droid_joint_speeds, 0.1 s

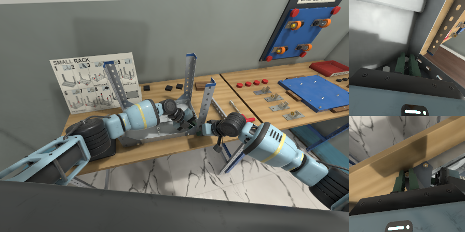R joints 60 35 -61 99 53 -61 42, 514 -97 24, 32 43 -84, -27 90 35, 12. L joints 78 9 -80 57 106 -49 -142, 545 -79 24, -2 -74 -68, 20 -67 72, 12. Torso joints 477. Base. Head 5 49. Camera 142 6 576, 66 5 -75, 8 -100 0

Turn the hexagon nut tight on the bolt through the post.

[0.00, 0.00, 0.02, -0.02, 0.06, 0.02, -0.01, 1.00, 0.00, 0.00, 0.00, 0.00, 0.00, 0.00, 0.00, 1.00, 0.000, 0.000, 0.000, 0.00, 0.00, 0.00]
